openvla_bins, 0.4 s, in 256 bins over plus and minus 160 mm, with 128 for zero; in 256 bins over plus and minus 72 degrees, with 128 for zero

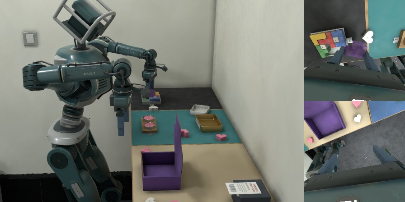R -100 86 1540, 0 93 36, -9 35 -93, 110. L -10 -61 2490, 0 94 35, -33 33 -88, 58. Base. Camera 929, 0 -93 -36

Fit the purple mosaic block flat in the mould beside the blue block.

128 128 128 128 128 128 255 107 131 173 128 98 116 112 128 128 128
